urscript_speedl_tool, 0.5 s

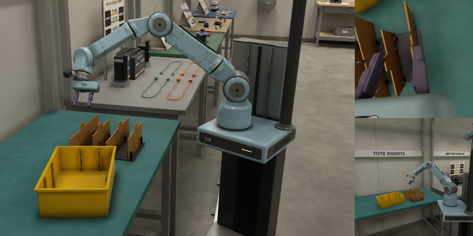R -381 519 1572, -10 80 -59, -98 1 18, 45. Camera 719, 1 34 94, 100 -3 0

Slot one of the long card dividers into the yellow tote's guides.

speedl(in_tool([-0.073, -0.013, 0.087, -0.02, 0.00, -0.01]), a=5)
rq_move(194)
